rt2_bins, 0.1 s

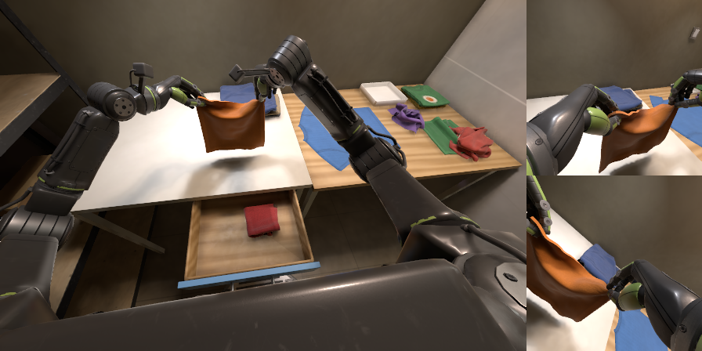R 608 -77 1059, 26 3 -97, 96 13 26, 0, tips 17 46 122, 24 58 126, 4 56 125, -12 51 122, -27 53 109. L 610 109 1061, 17 -71 -68, -97 1 -25, 0, tips 16 -44 122, 21 -57 125, 4 -54 124, -12 -51 122, -28 -54 110. Base. Head -8 55. Camera 96 -9 1374, 57 -8 -82, -14 -99 0

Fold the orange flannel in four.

0 125 128 127 128 128 128 255 128 128 128 128 128 128 128 128 128 128 128 128 128 128 128 124 128 128 128 128 128 255 128 128 128 128 128 128 128 128 128 128 128 128 128 128 128 128 128 128 128 128
